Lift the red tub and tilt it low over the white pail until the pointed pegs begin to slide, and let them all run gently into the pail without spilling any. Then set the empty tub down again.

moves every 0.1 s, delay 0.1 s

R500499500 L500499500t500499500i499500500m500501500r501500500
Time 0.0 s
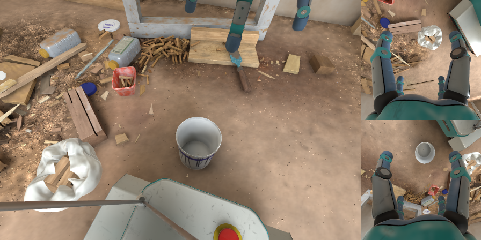C556 R518529312500600499405501532126t500427623i572500623m500572623r428500623e588486294 L415521320500600501595501468126t500573623i573500623m500427623r427500623e357465277

L498499501501501500500t500491500i491500500m500509500r509500500
L495500504501504501500t500488500i488500500m500512500r512500500
R500498499 L491503508502508501500t500489500i489500500m500511500r511500500
L488506513504513502500t500492500i489500500m500511500r511500500
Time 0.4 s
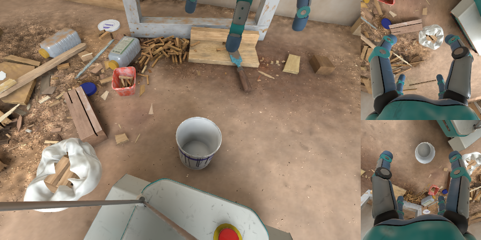C556 R518529312500600499405501531126t500427623i572500623m500572623r428500623e588487294 L414522322499600502593502464113t500563623i563500624m500437624r437500624e357466276

L486509516505516503500t500494500i489500500m500511500r511500500
L486513517505517503500t500495500i489500500m500511500r511500500
L488517518505517502500t500495500i489500500m500511500r511500500
L490519517505517502500t500494500i489500500m500511500r511500500
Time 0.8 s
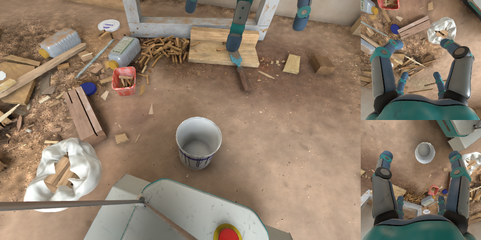C556 R518529312500600499405500531126t500427623i572500623m500572623r428500623e588486294 L408527329496600509582508444093t500555624i551500623m500449623r449500623e357466275

L492521517506518503500t500492500i489500500m500511500r511500500
L493524516506517503500t500492500i488500500m500512500r512500500
L495527516505517503500t500491500i489500500m500511500r511500500
L496528515505517503500t500492500i495500500m500505500r505500500e503497514
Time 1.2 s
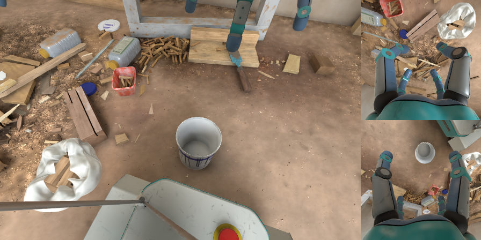C556 R518529312500600499405500531126t500427623i572500623m500572623r428500623e588486294 L404538337495598517565516425071t500546624i538500624m500462624r462500624e357466277

L498530515506518502500t500489500i495500500m500505500r505500500
L500532514506518502500t500497499i497500499m500503499r503500499
L502533514505517503500t500493498i485500496m500515496r515500496
L502534514505517503500t500495500i499500500m500501500r501500500
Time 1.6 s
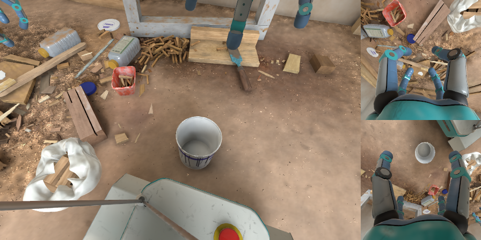C556 R520529312500600499405500533126t500427623i572500623m500572623r428500623e589487294 L406552345497596526541525412056t500537623i532500623m500468623r468500623e360467285

L503536514505517502500t500492498i491500497m500509497r509500497
L505537513505517502500t500483495i482500492m500518492r518500492
L507537513505518503500t500499501i504500501m500496501r496500501
L508537512505518503500
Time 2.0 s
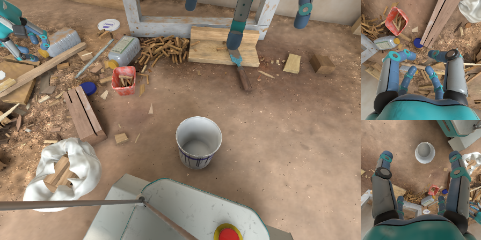C556 R520529312500600499405500533126t500427623i572500623m500572623r428500623e589487294 L408568352501594533516533407029t500525620i518500618m500482618r482500618e363478290

L509537512506517502500t500508503
L510537512506517502500
L511537512505517503500
L512536512505518503500
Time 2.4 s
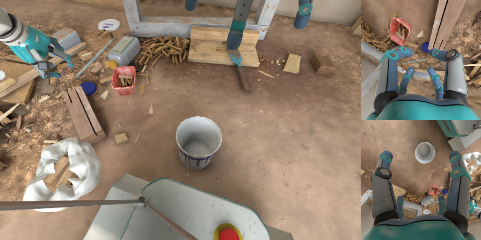C556 R520529312500600499405500533126t500427623i572500623m500572623r428500623e589487294 L412585357507592540490540409049t500531623i530500623m500470623r470500623e367494291

L513534511505518503500i501500500m500499500r499500500
L513534511505517503500
L514532511505517502500
L515531511505517502500
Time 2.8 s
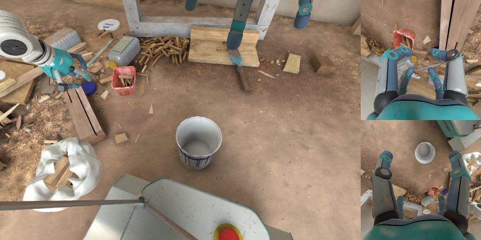C556 R520529312500600499405500533126t500427623i572500623m500572623r428500623e589487294 L418600362514589543465545418050t500532623i531500623m500469623r469500623e375506294

L515529511505515502500
L515526510504512502500
L513520508503508502500e523511513
L509513506e518508510
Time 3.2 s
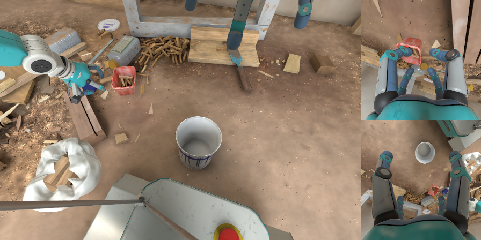C556 R520529312500600499405501533126t500427623i572500623m500572623r428500623e589487294 L424613367520587545447549430050t500532623i532500623m500468623r469500623e385514300

L505506503e510505505
L502503500e504503501
Le501501500
hold
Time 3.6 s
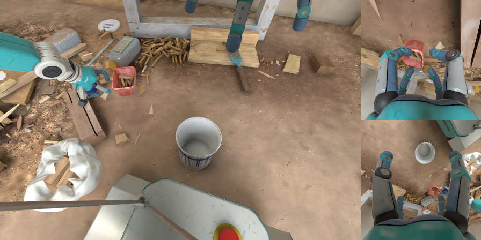C556 R518529312500600499405501531126t500427623i572500623m500572623r428500623e588486294 L424616367520587546447549431050t500532623i532500623m500468623r468500623e388516301

hold
hold
hold
L499497499
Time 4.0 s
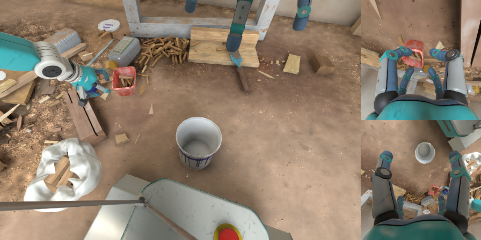C556 R518529312500600499405501531126t500427623i572500623m500572623r428500623e588486294 L424616367520587546447549431050t500532623i532500623m500468623r468500623e388516301

hold
hold
L500499501
L501504504500500501500
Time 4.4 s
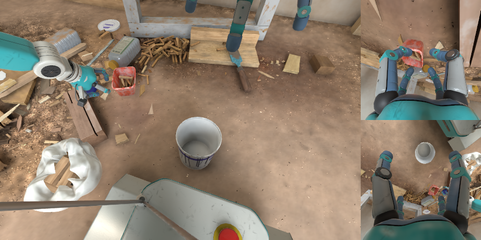C556 R518529312500600499405501531126t500427623i572500623m500572623r428500623e588486294 L424616367520587546447549431050t500532623i532500623m500468623r468500623e388516300

L502510509501499502500
L503518513501498504500
L503523517502497506500
L503523516502498505500
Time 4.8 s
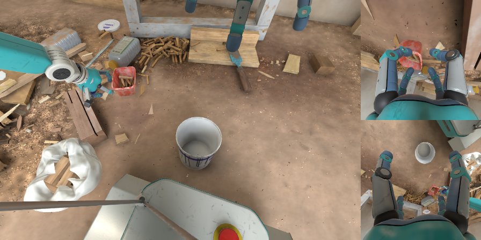C556 R518529312500600499405501531126t500427623i572500623m500572623r428500623e588486294 L424622371515587547446547430050t500532623i532500623m500468623r468500623e394519303

L503520512501498504500
L502513509
L502511503
L500507504
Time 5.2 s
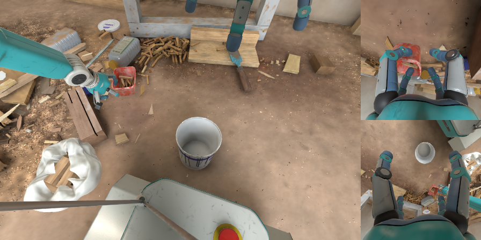C556 R518529312500600499405501531126t500427623i572500623m500572623r428500623e588486294 L425630376510587549446546429050t500532623i532500623m500468623r468500623e410525308

L500502505
L499497505
L499498500500500500500
hold
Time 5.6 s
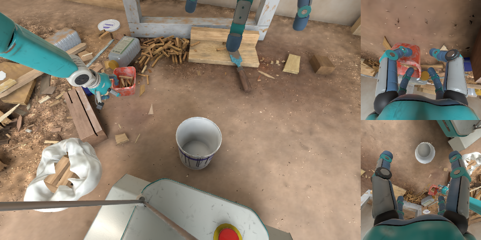C556 R518529312500600499405501531126t500427623i572500623m500572623r428500623e588486294 L425632378510587549446546430050t500532623i532500623m500468623r468500623e418524312

hold
hold
Le503499503
hold
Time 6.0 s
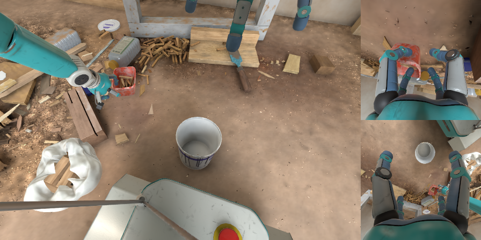C556 R518529312500600499405501531126t500427623i572500623m500572623r428500623e588486294 L425632377510587549446546430050t500532623i532500623m500468623r468500623e418524312

hold
hold
Lt500498500i498500500m500502500r502500500
L500500500t500495500i495500500m500505500r505500500
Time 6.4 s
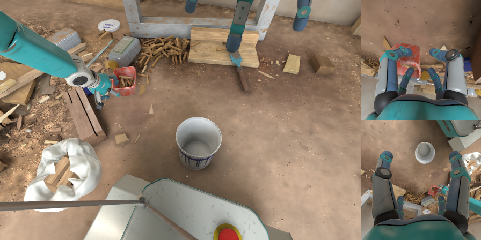C556 R518529312500600499405501531126t500427623i572500623m500572623r428500623e588486294 L425632377510587549446546430050t500532623i532500623m500468623r468500623e419524313

L500502502e517507497
Lt500495500i495500500m500505500r505500500e516507496
Lt500495500i495500500m500505500r505500500
Lt500495500i495500500m500505500r505500500
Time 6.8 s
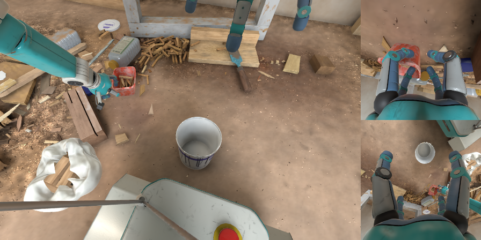C556 R518529312500600499405501531126t500427623i572500623m500572623r428500623e588486294 L425632378510586549445546430039t500526623i526500623m500474623r474500623e422525312

Lt500495500i495500500m500505500r505500500
Lt500495500i495500500m500505500r505500500
Lt500495500i495500500m500505500r505500500
Lt500495500i495500500m500505500r505500500
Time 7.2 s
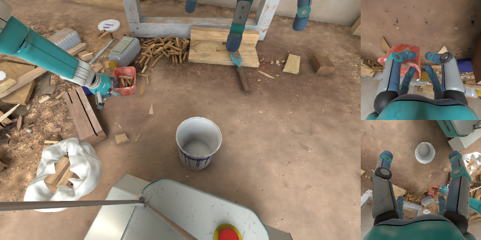C556 R518529312500600499405501531126t500427623i572500623m500572623r428500623e588486294 L425633378510587549446546430027t500520623i521500623m500479623r479500623e424526312

Lt500495500i495500500m500505500r505500500
Lt500495500i495500500m500505500r505500500
Lt500495500i495500500m500505500r505500500
Lt500495500i495500500m500506500r505500500
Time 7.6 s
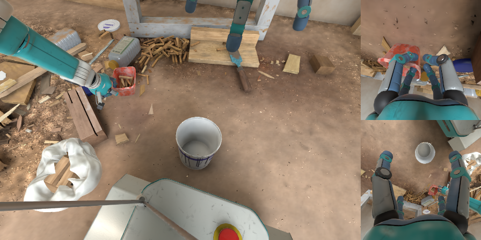C556 R518529312500600499405501531126t500427623i572500623m500572623r428500623e588486294 L425633378510587549446546430016t500514623i516500623m500484623r484500623e423526312

Lt500495500i494500500m500506500r506500500
Lt500495500i494500500m500506500r506500500
Lt500495500i494500500m500507500r506500500
Lt500495500i499500499m500502499r506500499
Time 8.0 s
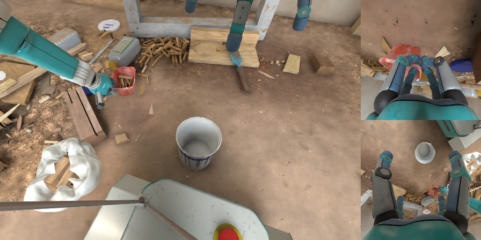C556 R518529312500600499405501531126t500427623i572500623m500572623r428500623e588486294 L425633378510587549446546430006t500508623i511500624m500489624r490500624e423526312

Lt500498499i495500498m500506497r505500498
Lt500491493i484500490m500517489r515500490
Lt500485489i475500483m500527482r524500483
Lt500487491i478500485m500524484r520500486
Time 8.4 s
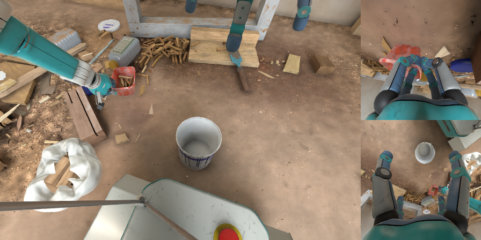C556 R518529312500600499405501531126t500427623i572500623m500572623r428500623e588486294 L425633378510587549446546430002t500505622i509500623m500490624r493500623e423526312

Lt500490494i480500487r518500488
L500496500t500490494
L500491500t500490493i482500488r518500487
L499484500
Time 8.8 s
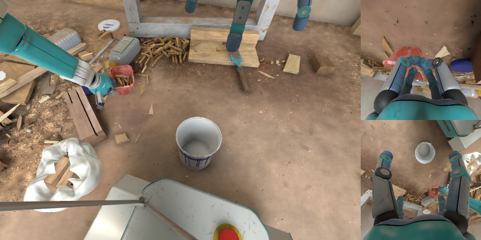C556 R518529312500600499405501531126t500427623i572500623m500572623r428500623e588486294 L425632378510587549446546430001t500504621i507500623m500490624r494500622e422525312

L500479500
L500478499t500489493i482499488m500525483r520500486
L500480499t500487491i479499486m500528480r522500484
L500486500t500485489i476499483m500530477r525500481
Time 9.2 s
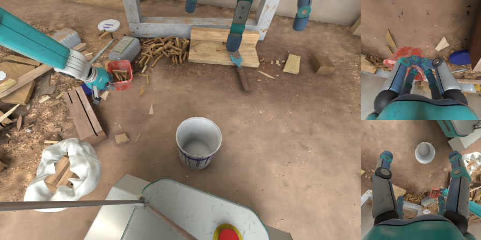C556 R518529312500600499405501531126t500427623i572500623m500572623r428500623e588486294 L425624378510587549446546430001t500504621i507500622m500490624r493500622e408517317

Lt500484489i475499482m499531476r526500480
Li475499482m499531476
Li476499482
Li476498482m499531476
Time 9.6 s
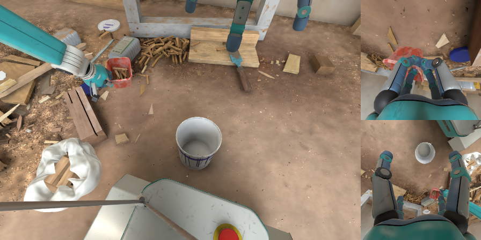C556 R518529312500600499405501532126t500427623i572500623m500572623r428500623e588486294 L425622378510587549446546430000t500503621i506500622m500489624r494500622e405514318

Li476498482m499531476
Lt500485489i474500480m499531476
L501498500m499531477
Lm499531477
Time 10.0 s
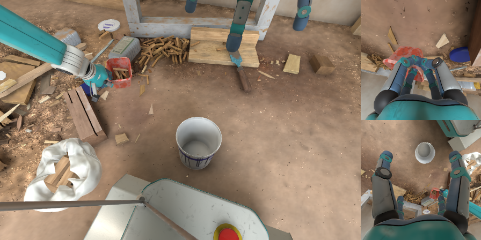C556 R518529312500600499405501531126t500427623i572500623m500572623r428500623e588486294 L425622378510587549446546430001t500504621i507500623m500490624r494500622e405514318

Lm499531477
Lm499531477
Lm499531477
L500497500m499531477
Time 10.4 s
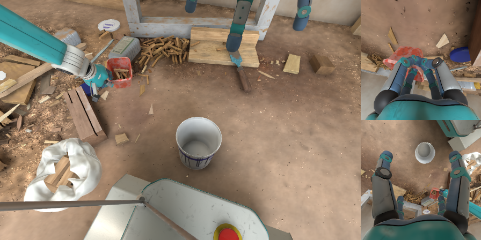C556 R518529312500600499405501531126t500427623i572500623m500572623r428500623e588486294 L426622378510587549446546430001t500504621i507500623m500490624r494500622e405514318

R504499501e504496500 L502493498m499531477
R509499502e510491500 L506486495m499531477
R515498503e516488499 L512477490500500499500m499531477
R521498504e520492496 L519471486499499498500m499531477e482478507
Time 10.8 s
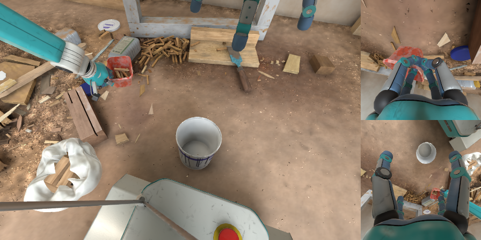C556 R521529313500600499405501531126t500427623i572500623m500572623r428500623e590485294 L428619376510587549446546430001t500504621i507500623m500490624r494500622e403511318

R528498506 L528468481499498497500m499531477e486478507
R533499507 L534470476499497497500m499531477e490484505
R536499508 L536473474499497497500m499531477e494491502
R539499510 L538475473499498497500m499531477
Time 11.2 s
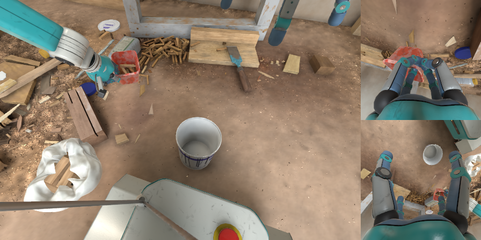C556 R533529316500600499405500531126t500427623i572500623m500572623r428500623e600482292 L440606368512587548450547427001t500504621i507500623m500490624r494500622e396503321

R542497510 L539478471499498498500m499531477
R544499510 L540481469499497498500m499531477
R544499510 L540483469499497498500m499531477
R543498510 L539484469499497499500m499531477e514511502
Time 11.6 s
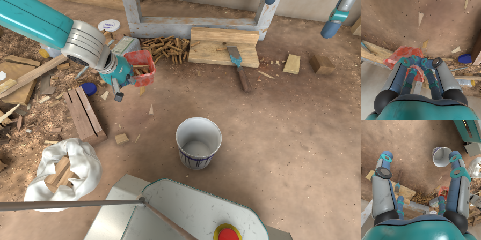C556 R554529321500600499405500531126t500427623i572500623m500572623r428500623e615480283 L459597354513587547455547424001t500504621i507500623m500490624r494500622e397504320

R541498510 L539486467500498499500m499531477e519514502
R539498509 L539487466500498500500m499531477e522518500
R536498508 L538489466500497500500m499531477e525521497
R533499507 L539490466500497500500m499531477e529523496
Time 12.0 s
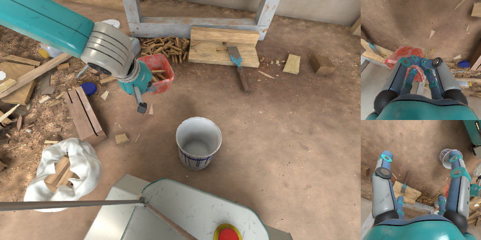C556 R569529325500600499405500532126t500427623i572500623m500572623r428500623e622478277 L474593341511588546458547422001t500504621i507500623m500490624r494500622e404509321

R528498507 L538491465501497500500m499531477e532523493
R522498505 L537492464501497500500m499531477e534523491
R515498503501500499500 L536493463500497500500m499531477e535522489
R509499502 L536493463499497499500m499531477e536522486
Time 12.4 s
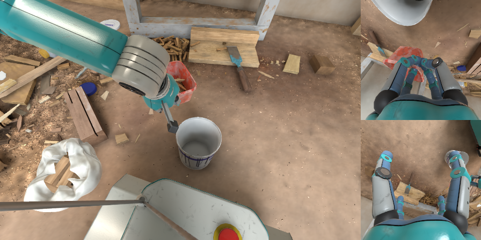C556 R580529328500600499405500532126t500427623i572500623m500572623r428500623e627476273 L490590326509588547462547421001t500504621i507500623m500490624r494500622e417519318

R504498501 L536493463498497499500m499531477e536519484
L535493462497496498500m499531477e535517483
L534492461495496497500m499531477e533515481
L532491461493496496500m499531477e530513480
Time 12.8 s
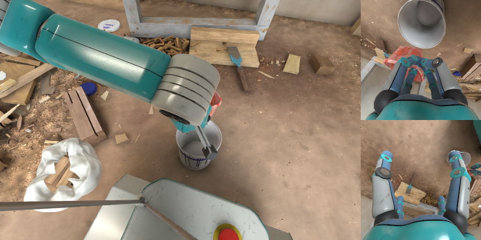C556 R582529328500600499405501532126t500427623i572500623m500572623r428500623e627475272 L506587310509589544467545417001t500504621i507500623m500490624r494500622e433527312

L532490460491496495500m499531477e526511480
L529490461489495494500m499531477e521510481
L524489464486495492500m499531477
L517489470485495491500m499531477
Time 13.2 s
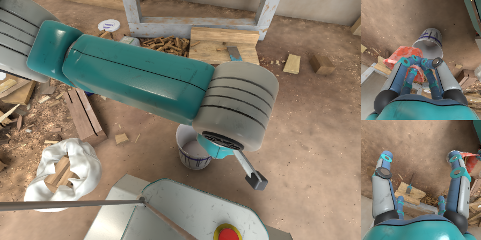C556 R582529328500600499405501532126t500427623i572500623m500572623r428500623e627476272 L519584293514594531476534409001t500504621i507500623m500490624r494500622e444532304

L511489477485495490500m499531477
L506489482485496490500m499531477
L501489488485496490500m499531477
L498489493486496490500m499531477
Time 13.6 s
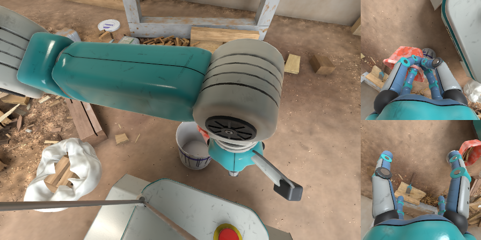C556 R582529328500600499405501532126t500427623i572500623m500572623r428500623e627476272 L524579282528596508487512401001t500504621i507500623m500490624r494500622e440535298

L494490497486497489500m499531477e473500502
L493490499486497489500m499531477e471498503
L493490501488497490500m499531477
L494492501490498492500m499531477
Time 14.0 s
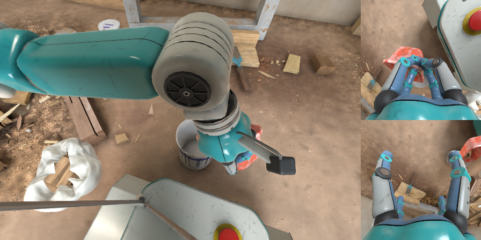C556 R582529328500600499405501532126t500427623i572500623m500572623r428500623e627475272 L522576281541591492492495400001t500504621i507500623m500490624r494500622e431535298

L495495502493499495500m499531477
L497497501496499497500m499531477
Lm499531477
Lm499531477
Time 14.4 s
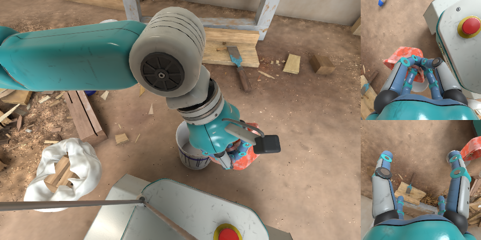C556 R582529328500600499405501532126t500427623i572500623m500572623r428500623e627475272 L521574282548587485493486401000t500504621i507500623m500490624r494500622e424534298

Lm499531477
Lm499531477
Lm499531477
Lm499531477
R499497499 Lm499531477
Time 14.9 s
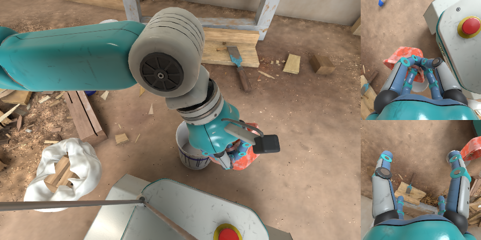C556 R582529328500600499405501532126t500427623i572500623m500572623r428500623e627476272 L520574282547587485494487401000t500504621i507500623m500490624r494500622e424534298

Lm499531477
Lm499531477
Lm499531477
Lm499531477
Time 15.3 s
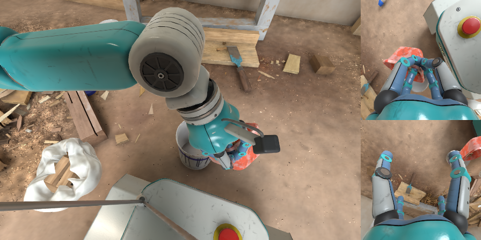C556 R581528328500600499405501532126t500427623i572500623m500572623r428500623e627475272 L521574282547587485493487401000t500504621i507500623m500490624r494500622e424534298

L499498500m499531477
L499498501499500498500m499531477
L499497503497499497500m499531477
L498497506494498495500m499531477
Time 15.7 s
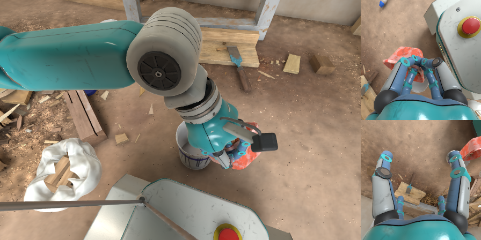C556 R581528328500600499405501532126t500427623i572500623m500572623r428500623e627475272 L520574282549586484493485401000t500504621i507500623m500490624r494500622e423534298

L497497509491497492500m499531477
R500498500 L495498511489496490500m499531477
L494499511489497489500m499531477
L493500511490498490500m499531477
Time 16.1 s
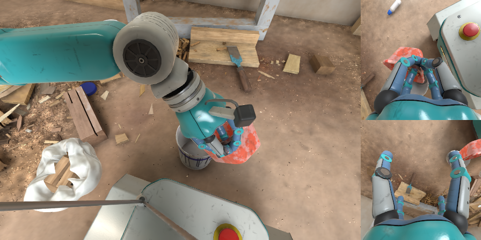C556 R582528328500600499405501532126t500427623i572500623m500572623r428500623e627475272 L519573286560576475495472404000t500504621i507500623m500490624r494500622e416533298

L493500511490498490500m499531477
L493500510491498491500m499531477
L493500509492498492500m499531477e487492505
L493501508493499493500m499530477e489492505
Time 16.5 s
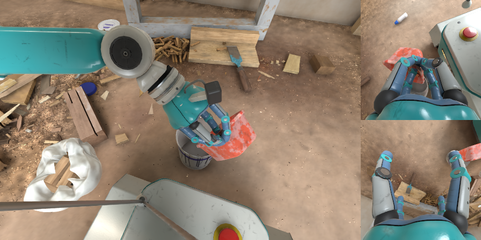C556 R582528328500600499405501532126t500427623i572500623m500572623r428500623e627475272 L516573290570563467493460409000t500504621i507500623m500490624r494500622e408529299

L492501508493499493500m499530477e491494503
L492500508493500493500m499530477
L492500508493500493500m499530477
L492499508493500493500m499530477
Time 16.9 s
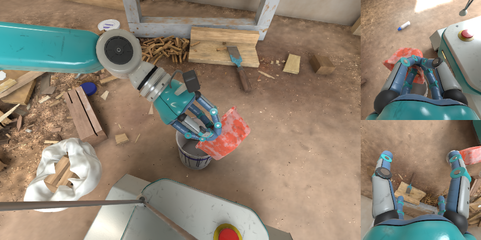C556 R582528328500600499405501532126t500427623i572500623m500572623r428500623e627475272 L513574294576552461489451413000t500504621i507500623m500490624r494500622e404527301

L492499507493500493500m499530477
L493499507493500493500m499530477
L493499507493500493500m499530477
L493499507493500493500m499530477
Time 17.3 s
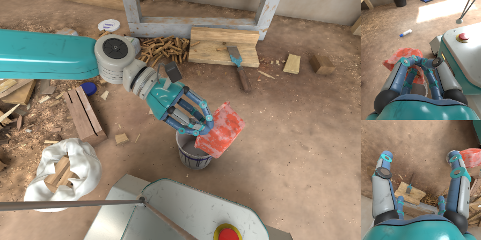C556 R582528328500600499405501532126t500427623i572500623m500572623r428500623e627475272 L510574297581539457484444419000t500504621i507500623m500490624r494500622e403528297

L493499508493500492500m499530477
L492500508494500492500m499530477
L492500507494500493500m499530477
L493501507493500493500m499530477
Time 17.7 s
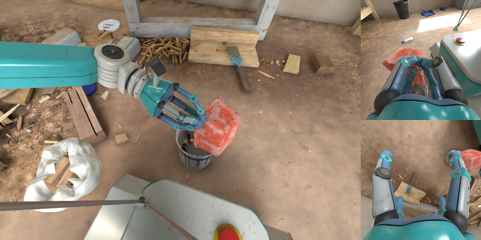C556 R582528328500600499405501532126t500427623i572500623m500572623r428500623e627475272 L506574300585525453477438425000t500504621i507500623m500490624r494500622e404530293

L493501507493500493500m499530477
L493501507493500493500t500487491i478500484m499526481r521500484
L493502508493500494500t500490493i481500487m499523484r519500487
L493502508493500493500m499523484
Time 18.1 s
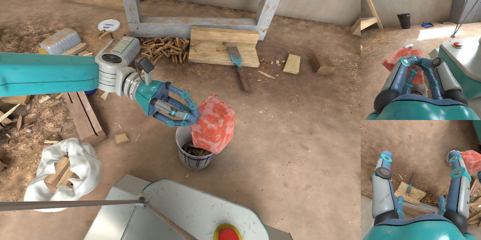C556 R582528328500600499405501532126t500427623i572500623m500572623r428500623e627475272 L503575303587511451471433432001t500504621i507500623m500490624r494500622e407533291

L492503508493500493500m499524484r517500488
L492504508492500492500m499524484
L491505509491500491500m499524484r518500487
L491506509491500491500t500489493m499523484
